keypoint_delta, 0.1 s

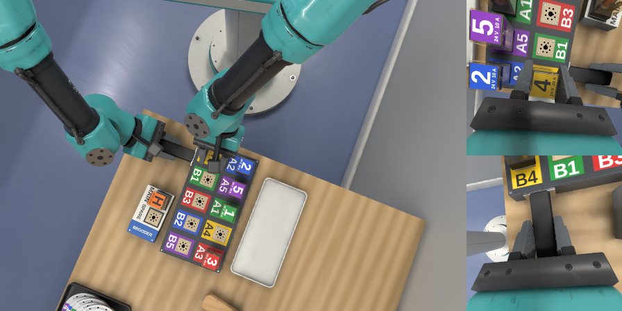R -151 855 115, 69 69 -23, -34 2 -94, 30. L -44 806 86, -19 81 -55, -94 1 34, 35. Camera 878, 0 99 11, 100 0 0

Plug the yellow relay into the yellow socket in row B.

R500500500490500473510499529 L500511499533502490467502514
